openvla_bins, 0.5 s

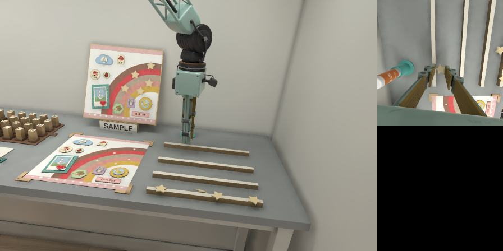R -4 34 925, -6 92 40, -22 37 -90, 33. Camera 464, 8 -92 -39

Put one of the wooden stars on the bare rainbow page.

37 123 121 130 114 121 40
